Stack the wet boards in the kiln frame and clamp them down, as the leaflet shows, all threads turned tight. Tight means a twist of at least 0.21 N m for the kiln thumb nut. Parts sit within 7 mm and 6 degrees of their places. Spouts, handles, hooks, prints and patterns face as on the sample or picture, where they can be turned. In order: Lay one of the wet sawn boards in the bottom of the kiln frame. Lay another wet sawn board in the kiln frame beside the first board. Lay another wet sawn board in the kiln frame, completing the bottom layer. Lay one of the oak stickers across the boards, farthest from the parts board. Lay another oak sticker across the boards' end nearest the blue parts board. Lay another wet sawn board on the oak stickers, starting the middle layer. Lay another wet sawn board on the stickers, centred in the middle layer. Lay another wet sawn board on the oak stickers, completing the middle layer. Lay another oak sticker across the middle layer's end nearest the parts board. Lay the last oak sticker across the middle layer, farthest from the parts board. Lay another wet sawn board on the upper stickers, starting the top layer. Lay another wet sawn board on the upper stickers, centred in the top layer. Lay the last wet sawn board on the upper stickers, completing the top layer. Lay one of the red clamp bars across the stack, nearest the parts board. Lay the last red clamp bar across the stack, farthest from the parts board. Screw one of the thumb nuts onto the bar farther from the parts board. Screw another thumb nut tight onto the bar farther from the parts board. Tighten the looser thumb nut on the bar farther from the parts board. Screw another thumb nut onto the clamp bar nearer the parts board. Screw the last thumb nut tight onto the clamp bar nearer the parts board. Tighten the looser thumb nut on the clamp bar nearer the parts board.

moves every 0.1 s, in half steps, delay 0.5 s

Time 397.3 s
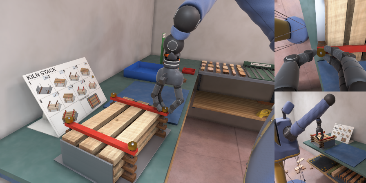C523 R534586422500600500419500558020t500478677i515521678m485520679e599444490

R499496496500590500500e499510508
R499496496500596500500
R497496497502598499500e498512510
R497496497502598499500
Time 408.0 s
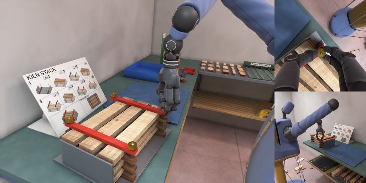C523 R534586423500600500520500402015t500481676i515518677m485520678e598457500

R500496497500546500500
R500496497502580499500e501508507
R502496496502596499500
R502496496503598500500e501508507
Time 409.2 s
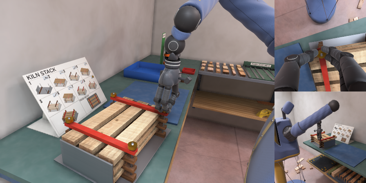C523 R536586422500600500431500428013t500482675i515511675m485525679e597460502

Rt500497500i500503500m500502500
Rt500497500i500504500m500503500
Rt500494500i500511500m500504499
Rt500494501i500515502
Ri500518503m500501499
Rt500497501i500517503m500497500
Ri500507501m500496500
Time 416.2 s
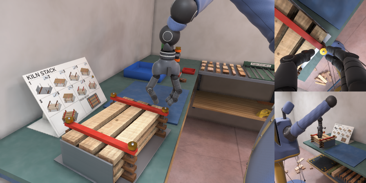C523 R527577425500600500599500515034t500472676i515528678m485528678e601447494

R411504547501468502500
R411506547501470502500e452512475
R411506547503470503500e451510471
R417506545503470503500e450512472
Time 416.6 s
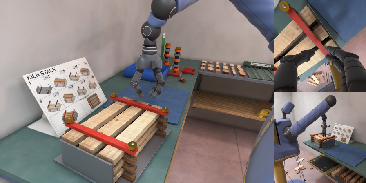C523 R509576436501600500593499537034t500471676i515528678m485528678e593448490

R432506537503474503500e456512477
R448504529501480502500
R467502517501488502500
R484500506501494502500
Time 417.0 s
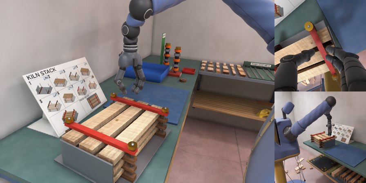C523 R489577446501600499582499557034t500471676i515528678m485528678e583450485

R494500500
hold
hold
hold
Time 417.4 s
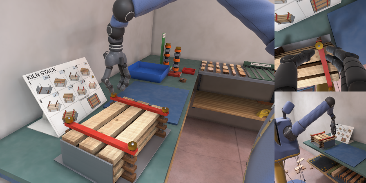C523 R475578454501600500571499571034t500471676i515528678m485528678e576452480

hold
hold
hold
R500502494
R501510492
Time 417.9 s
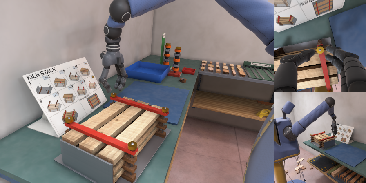C523 R474579455500600500569499572034t500471676i515528678m485528678e575452480

R499522493
R499528496t500503501i500495500m500496500
R500526497t500504501m500495500
R502516496i500495500
R502504496t500505500i500494500m500495500
Rt500506500i500495500m500495500
Rt500506500i500499500
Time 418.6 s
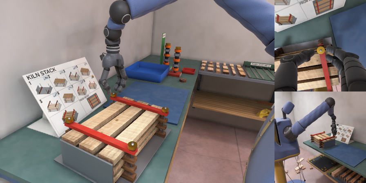C523 R474582454501600500569499572034t500472676i515528678m485528678e574455481

Rt500501499m500495500
R500498497501506502500t500503499i500497499m500499500
R499498498501538502500t500510496i500490497m500494498
R497498497500574500500t500518493i500485495m500488495
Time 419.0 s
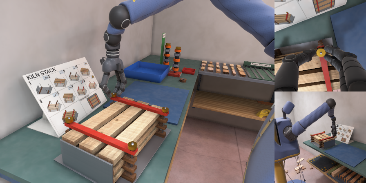C523 R474585454501600500569499572023t500477677i515522679m485522678e573456481

R496498498498592501500e495536525
R497498500500594500500t500518492i500484494m500486494
R500498500500596500500t500520491i500482493m500485494
R500498500500596500500t500522491i500481493m500483494
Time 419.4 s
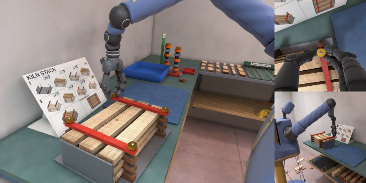C523 R474585454500600501573499568021t500478677i515522679m485520678e573457483

R500496500501596502500e497534521
R502496499501590502500
R502498499500556500500
R500498497500520500500
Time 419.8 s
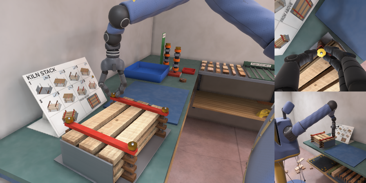C523 R473586454500600500600500509017t500480676i515521678m485519678e573464488

hold
hold
R502498499500540500500e497514505
R502498499500582500500
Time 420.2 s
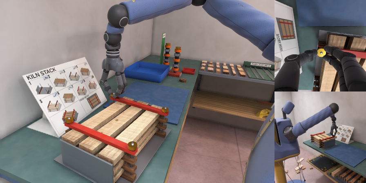C523 R473586455500600500584501446017t500480677i515521678m485519678e573470492

R502498499500600500500
R503498497500602500500e496532517
R503498497500574500500
R502498496500534500500
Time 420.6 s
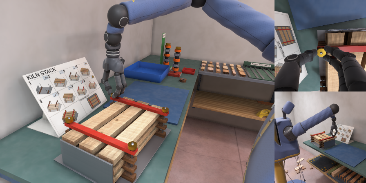C523 R473586455500600500580500440017t500480677i515521678m485519678e573471492

hold
hold
R502498496500542500500
R503498497501584502500
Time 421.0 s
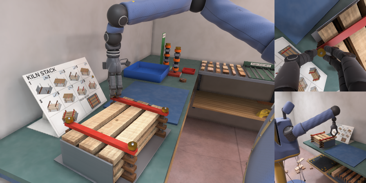C523 R474586455500600500522500402017t500480677i515521678m485519678e573476496

R503498497501598502500e496528511
R505498496500598500500
R503498495500576500500
R502498496500538500500
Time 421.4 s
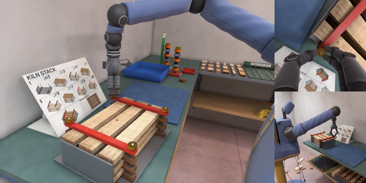C523 R474586455500600500511500401017t500480677i515520678m485519678e573478497

hold
hold
R502498496500536500500
R503498495500572500500e497500497
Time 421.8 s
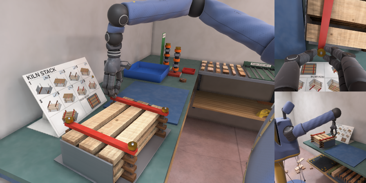C523 R475586455499600500444500417017t500480677i515520678m485519678e573483499

R503498495500590500500e498486491
R502498493500594500500
R499498496500586500500i500485494m500480492
R500498500500552500500e495514504
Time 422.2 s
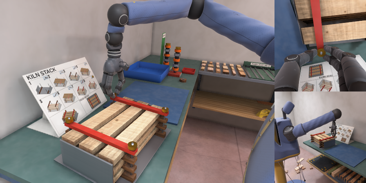C523 R475586455499600500435500424017t500480677i515520678m485519678e573484500

Ri500491496m500479491
hold
hold
Rt500514494i500494498m500486495
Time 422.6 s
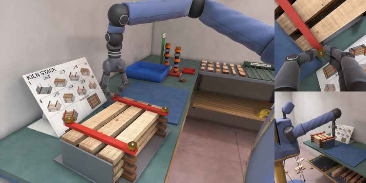C523 R475586454500600500402500478015t500481677i515515677m485521678e573484500

Rt500503499i500498499m500496499
Rt500499500i500501500m500501500
Rt500498500i500503500m500502500
Rt500497500i500504500m500503500
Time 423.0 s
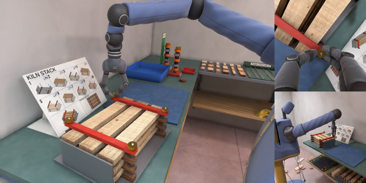C523 R475586454500600500400500492016t500480677i515515677m485522678e573484500

Rt500495500i500507500m500505500
Rt500493500i500509501
Ri500510501m500502500
Rt500495499i500508500
Ri500503500
R499496496500492500500t500501499i500499500e498494494
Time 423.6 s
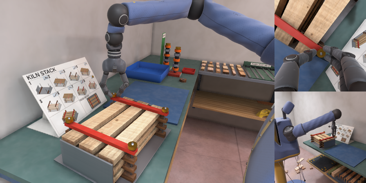C523 R475586454500600500400500493023t500476677i515519677m485525679e573484500

R499496496500472500500t500502500e500464482
R497496497500450500500e501434467
R499494498500432500500e501436467
R499496498500420500500
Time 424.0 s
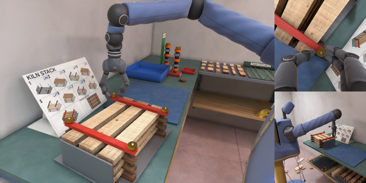C523 R475586455500600500400500493036t500470676i515529678m485527679e573484500

R500498500500416500500e500476484
R500498500500420500500t500504500i500495500m500494499
R499496498500430500500
R500498497500446500500t500504500
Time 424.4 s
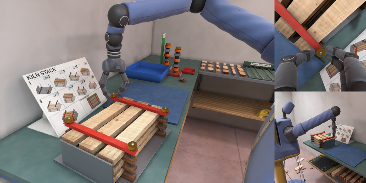C523 R475586455500600500408500461033t500472676i515527678m485527679e573472494

R500498497501470502500t500504500i500495500m500495500e499492493
Rt500504500i500495500m500496500
R500496497500500500500t500504500m500496500
Rt500501500i500499500m500499500
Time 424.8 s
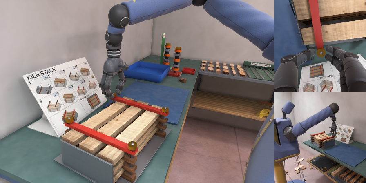C523 R475586455500600500440500420029t500473676i515525678m485525678e574468491

Rt500508497i500494498m500493498
R500498497500510500500t500516493i500487495m500487495
R503498497500540500500t500521490i500483493m500483493
R503496497500566500500t500520491
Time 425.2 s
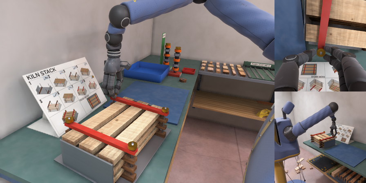C523 R474586455500600501457500410020t500477677i515520678m485520678e574466490

R503496497500578500500t500520492i500484494m500484494e497526515
R502496496501572502500i500485495
R499496498503544500500i500487495m500480493
Ri500490496m500478492
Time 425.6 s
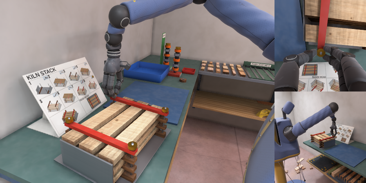C523 R475586455500600500446500416016t500480675i515518677m485518677e574467491

R497496503500504500500
hold
Rt500513495i500495498m500485495
Rt500503499i500499499m500496499
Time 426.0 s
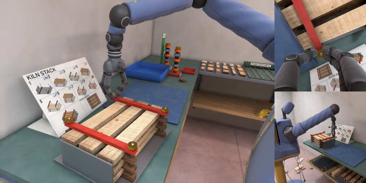C523 R475586454500600500414500448015t500480675i515513677m485522678e574471494

Rt500499500i500501500m500501500
Rt500498500i500502500m500502500
Rt500497500i500504500m500503500
Rt500495500i500508500m500505500
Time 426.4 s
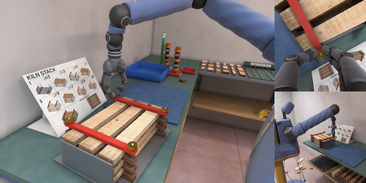C523 R475586454500600500414500449016t500479676i515514677m485522678e574472494

Rt500493500i500514500m500505499
Rt500495500i500516501m500503499
Rt500497501i500512501m500501500
Ri500503501m500499500
Ri500498500
hold
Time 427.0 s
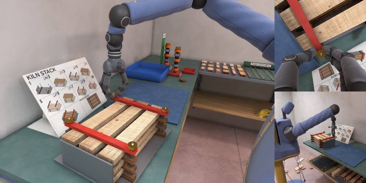C523 R475586455500600500413500450028t500474676i515521677m485527678e574472494

Ri500498500
hold
hold
R500494497
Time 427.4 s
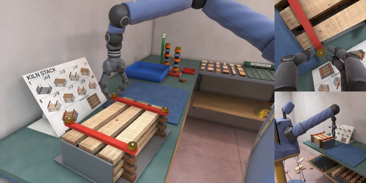C523 R475586455500600500413500450035t500471677i515530678m485528678e574471494

R502486496
R502470490e502484490
R504452483e506456476
R506432471e508436464
R509418458e510440465
R513416447e510452468
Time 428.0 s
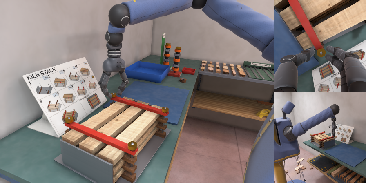C523 R475585455500600500413500450034t500471677i515528678m485528678e574471494

R511416446e511444461
R511428451e512436453
R509442458t500496500i500504500m500504500e510452462
R508464472t500492500i500507500m500508500e503478482
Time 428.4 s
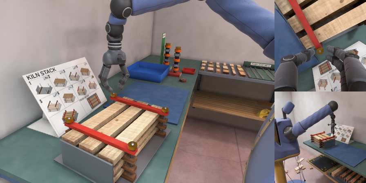C523 R476572449500600501413500450034t500471677i515528678m485528678e577459487

R502482487i500507500
hold
R500498497
hold
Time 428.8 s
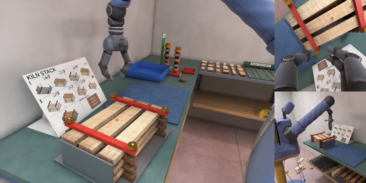C523 R479557439499600501413500450035t500470677i515528678m485528678e580446479

hold
hold
hold
hold
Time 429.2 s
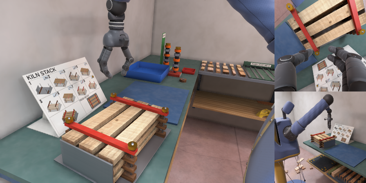C523 R479555438500600500413500450049t500463677i515535678m485535678e581445478

hold
hold
hold
hold
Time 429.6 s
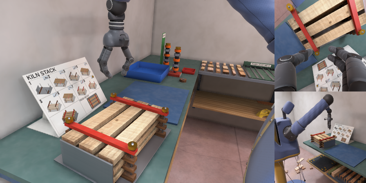C523 R479554438500600500413500450050t500463677i515535678m485536678e581445478

hold
hold
hold
hold
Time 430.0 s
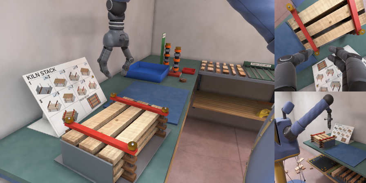C523 R479555438500600500413500450050t500463677i515535678m485536678e581445478

hold
hold
hold
hold
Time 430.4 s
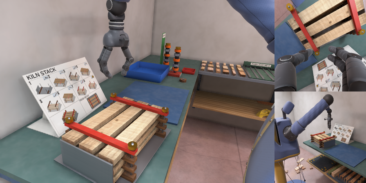C523 R479555438500600500413500450050t500463677i515535678m485536678e581445478

done
